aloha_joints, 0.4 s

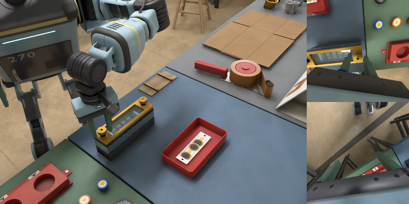R joints 140 47 -86 127 -71 96 -99, 394 -178 157, 0 0 -100, 0 100 0, 110. L joints 137 24 -98 83 -78 88 63, 577 111 106, 0 0 -100, 8 -100 0, 34. Torso joints 297. Base. Camera 1181 37 715, -70 27 -66, 40 91 -5
[2.386, 0.412, -1.715, 1.451, -1.359, 1.541, 1.103, 0.31, 2.451, 0.818, -1.498, 2.215, -1.244, 1.675, -1.720, 1.00, 0.297, 0.000, 0.000, 0.000]

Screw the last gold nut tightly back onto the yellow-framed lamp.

[2.436, 0.399, -1.790, 1.443, -1.304, 1.500, 1.982, 0.31, 2.451, 0.818, -1.498, 2.215, -1.244, 1.675, -1.720, 1.00, 0.297, 0.000, 0.000, 0.000]
